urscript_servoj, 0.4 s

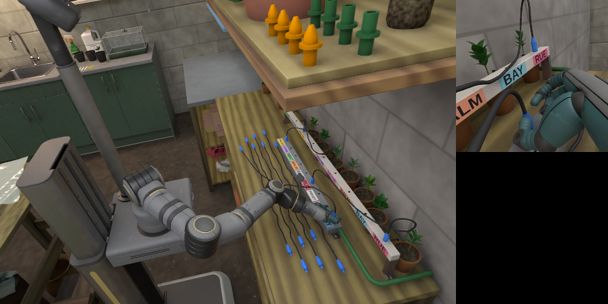R joints 60 96 74 101 9 -72 -16, 643 -112 57, 85 9 -53, 17 -98 10, 11, tips 14 23 91, 15 56 92, 5 37 62. Torso joints 573. Base. Camera 288 -665 814, 5 80 -60, 98 -16 -13
servoj([1.0468, 1.6734, 1.2869, 1.7602, 0.1517, -1.2640, -0.2767])
rq_move(220)
set_thumb([0.014, 0.023, 0.091])
set_index([0.015, 0.056, 0.092])
set_middle([0.005, 0.037, 0.062])
set_torso([0.573])
set_base([0.000, 0.000, 0.0000])

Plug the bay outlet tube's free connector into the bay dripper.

servoj([1.2372, 1.5368, 1.3696, 2.0584, 0.3442, -1.3385, -0.4252])
rq_move(221)
set_thumb([0.015, 0.023, 0.090])
set_base([0.000, 0.000, 0.0001])
